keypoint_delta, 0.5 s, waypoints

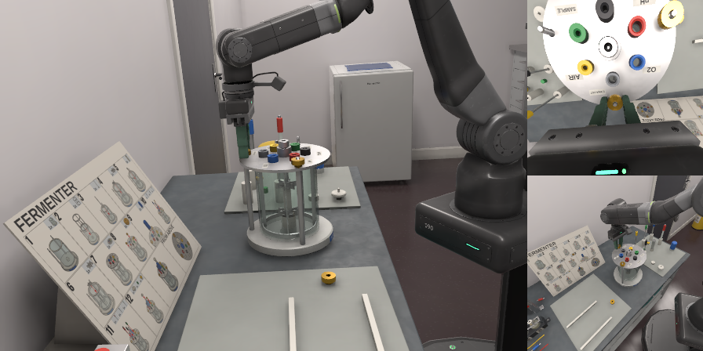R -65 294 1039, 0 100 0, -8 0 -100, 26. Base. Camera 512, -3 32 95, 100 8 0

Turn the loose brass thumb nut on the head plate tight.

R500500500517500484483500517 B500500500
